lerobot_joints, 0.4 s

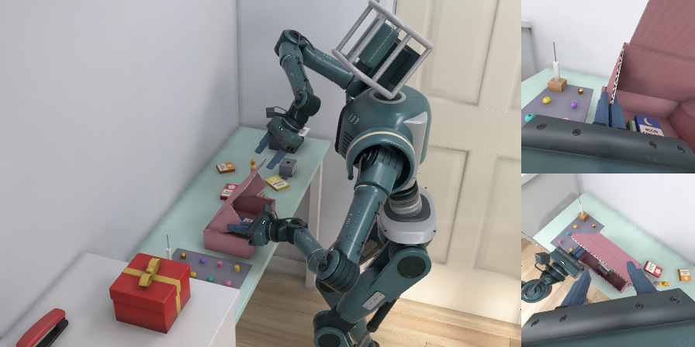R joints 116 11 -96 123 75 -79 77, 372 51 284, 57 17 -81, 55 -80 22, 65. L joints 31 57 -79 123 -47 -54 100, 460 163 104, 96 -24 -16, -25 -97 -1, 2. Torso joints 389. Base. Camera 203 1651 1222, 10 -85 -53, -99 -11 0
{"right_j1.pos": 116.5, "right_j2.pos": 10.9, "right_j3.pos": -96.1, "right_j4.pos": 122.8, "right_j5.pos": 75.1, "right_j6.pos": -79.2, "right_j7.pos": 77.4, "right_grip.pos": 59, "left_j1.pos": 30.8, "left_j2.pos": 56.9, "left_j3.pos": -78.7, "left_j4.pos": 123.2, "left_j5.pos": -47.3, "left_j6.pos": -54.1, "left_j7.pos": 100.5, "left_grip.pos": 2, "t1.pos": 388.7, "forward.pos": 0.0, "left.pos": 0.0, "turn_left.pos": 0.0}

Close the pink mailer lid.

{"right_j1.pos": 110.2, "right_j2.pos": 11.6, "right_j3.pos": -94.1, "right_j4.pos": 102.1, "right_j5.pos": 91.0, "right_j6.pos": -74.8, "right_j7.pos": 30.3, "right_grip.pos": 65, "left_j1.pos": 30.8, "left_j2.pos": 56.7, "left_j3.pos": -78.7, "left_j4.pos": 123.0, "left_j5.pos": -47.2, "left_j6.pos": -54.5, "left_j7.pos": 100.3, "left_grip.pos": 0, "t1.pos": 388.6, "forward.pos": 0.0, "left.pos": 0.1, "turn_left.pos": 0.0}
